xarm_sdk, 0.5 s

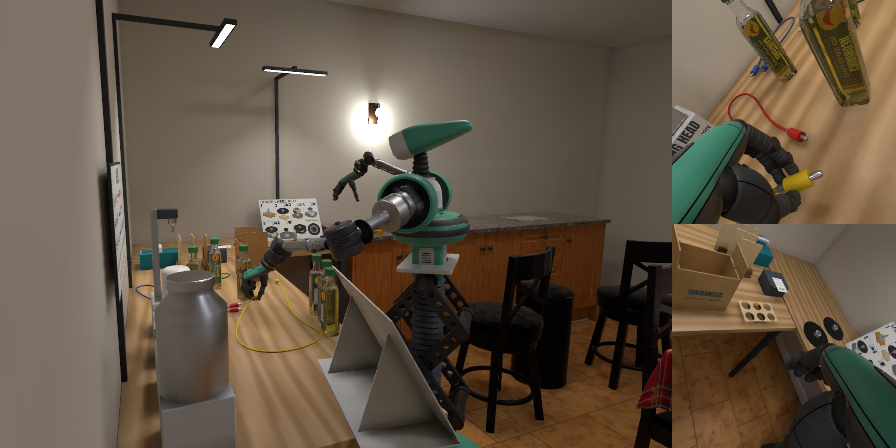R 439 -381 358, 1 0 -100, 100 -5 1, 96, tips 15 -12 123, 21 106 124, 4 106 125, -13 107 122, -28 104 102. L 536 305 62, 5 -6 -100, -99 -13 -5, 11, tips 15 -34 124, 25 -60 126, 6 -60 125, -10 -41 59, -21 -40 54. Base. Camera -267 1619 547, 35 -93 -15, -93 -36 1
right.set_servo_cartesian([439.1, -381.0, 357.7, 179.6, 0.1, 87.4])
right.set_gripper_position(850)
right.move_thumb(15.0, -12.0, 123.1)
right.move_index(21.1, 105.6, 124.2)
right.move_middle(4.0, 106.3, 125.3)
right.move_ring(-12.5, 106.7, 121.6)
right.move_little(-28.1, 104.4, 102.2)
left.set_servo_cartesian([536.3, 304.6, 61.6, -177.3, -3.8, -82.5])
left.set_gripper_position(99)
left.move_thumb(14.8, -33.6, 124.5)
left.move_index(24.6, -59.9, 125.9)
left.move_middle(6.5, -59.7, 125.1)
left.move_ring(-9.7, -40.6, 59.4)
left.move_little(-20.9, -40.5, 53.7)
base.move(0.0, 0.0, 0.0)

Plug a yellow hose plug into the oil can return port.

right.set_servo_cartesian([439.1, -381.0, 357.6, 179.6, 0.1, 87.4])
left.set_servo_cartesian([536.4, 304.7, 91.6, -177.5, -3.7, -82.5])
left.set_gripper_position(0)
left.move_thumb(16.9, -48.8, 119.8)
left.move_index(22.4, -50.7, 122.7)
left.move_middle(5.8, -54.0, 122.7)
left.move_ring(-10.2, -42.0, 56.7)
left.move_little(-21.0, -41.0, 51.8)
